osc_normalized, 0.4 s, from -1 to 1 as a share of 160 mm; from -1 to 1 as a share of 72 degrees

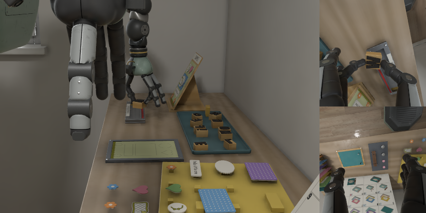R 365 -481 291, 0 0 -100, 0 100 0, 126, tips 0 -75 145, 23 74 147, 0 74 147, -23 74 147. L 383 363 81, 3 -1 -100, -90 44 -3, 31, tips 0 26 144, 23 -78 145, 0 -23 146, -23 -78 145. Base. Camera 434 -887 398, 1 96 -26, 100 -1 1

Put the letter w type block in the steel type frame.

[0.000, 0.000, 0.000, 0.000, 0.000, 0.000, -1.00, 0.000, 0.000, 0.000, 0.000, 0.000, 0.000, 0.000, 0.000, 0.000, 0.000, 0.000, 0.000, -0.080, 0.105, -0.067, 0.002, -0.002, 0.305, 0.73, 0.000, 0.000, 0.000, 0.000, 0.000, 0.000, 0.000, 0.000, 0.000, 0.000, 0.000, 0.000, 0.000, 0.000, 0.000]
